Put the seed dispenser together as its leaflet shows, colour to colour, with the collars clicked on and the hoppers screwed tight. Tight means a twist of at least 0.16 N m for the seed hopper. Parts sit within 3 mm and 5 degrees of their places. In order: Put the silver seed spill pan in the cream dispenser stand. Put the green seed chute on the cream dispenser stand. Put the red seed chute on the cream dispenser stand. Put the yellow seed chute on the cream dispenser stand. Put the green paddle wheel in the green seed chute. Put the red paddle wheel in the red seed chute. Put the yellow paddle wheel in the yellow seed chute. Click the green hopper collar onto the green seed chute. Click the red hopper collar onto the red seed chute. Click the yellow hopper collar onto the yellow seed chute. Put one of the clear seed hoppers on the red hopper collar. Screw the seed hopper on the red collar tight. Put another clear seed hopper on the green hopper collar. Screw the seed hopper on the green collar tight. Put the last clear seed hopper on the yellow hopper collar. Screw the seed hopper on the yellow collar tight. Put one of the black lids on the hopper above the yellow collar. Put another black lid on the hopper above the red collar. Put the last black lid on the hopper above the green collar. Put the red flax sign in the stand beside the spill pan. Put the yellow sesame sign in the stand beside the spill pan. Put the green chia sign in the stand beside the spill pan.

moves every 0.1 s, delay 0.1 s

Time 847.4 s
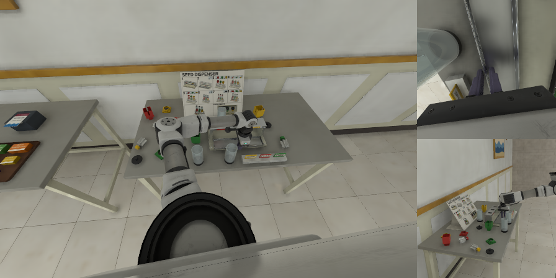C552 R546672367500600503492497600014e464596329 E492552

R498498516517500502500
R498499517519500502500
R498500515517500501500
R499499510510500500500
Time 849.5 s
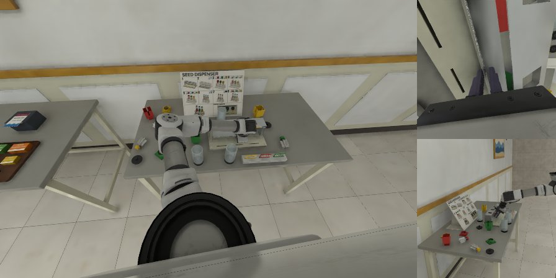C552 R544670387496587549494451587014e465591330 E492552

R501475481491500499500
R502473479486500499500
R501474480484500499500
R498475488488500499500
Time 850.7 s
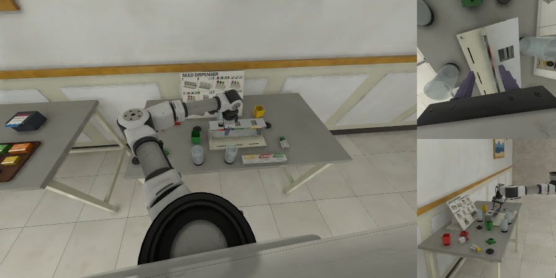C552 R521645378500598519496481598054e444579320 E492552

R448499503494501500500
R449501502494501500500
R449504502493501500500
R451511502493502500500
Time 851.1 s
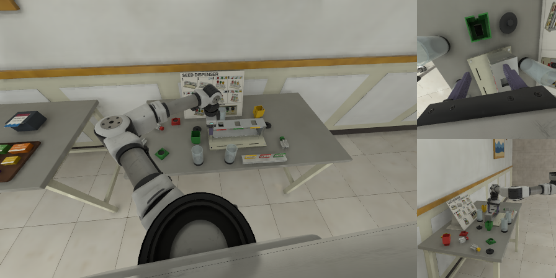C552 R500645379500600510497490599072e434578312 E492552

R455517502494502500500
R469520501495501500500
R483519500e498513497
R494512500498500501500
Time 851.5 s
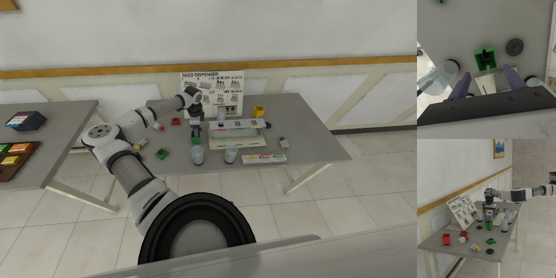C552 R483650380501600501499499600072e429580306 E492552

hold
R500500500
hold
R500502500
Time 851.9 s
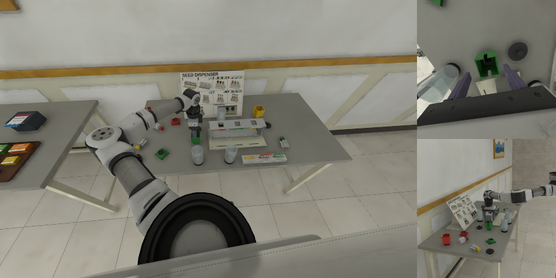C552 R481654379500600499500501600072e429583306 E492552

R500512502
R500524503501501500500
R500532502
R501531500
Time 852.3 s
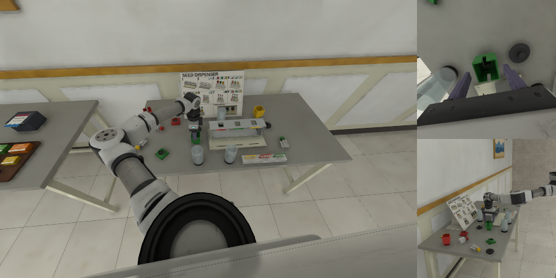C552 R481660380500600500500500600072e430585307 E492552

R500521500
R500511500
hold
R500501500
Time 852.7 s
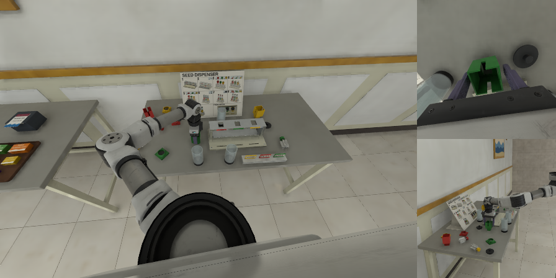C552 R481668380500600500500500600072e431590307 E492552

R500500500
R500500500500500500471
hold
hold
hold
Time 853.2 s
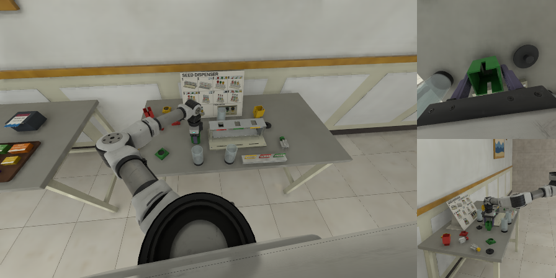C552 R481668380500600500500500600056e431590307 E492552

hold
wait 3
R500480500
R500460500500498500500
R502447500500488500500
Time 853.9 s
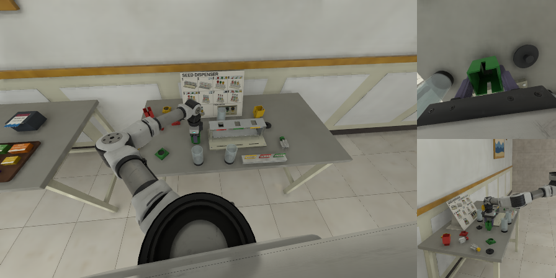C552 R481666380500600500500500600052e430588307 E492552

R506448500500477500500
R512450502500471500500
R519453503499470500500
R530460504499469500500
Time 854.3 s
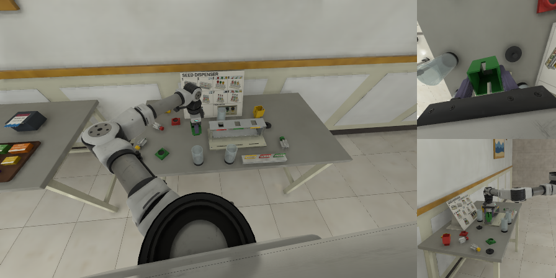C552 R483644380500600501474499596052e430578307 E492552

R538469506500469500500
R545481508500469500500
R549490510500469500500
R551496511500469500500
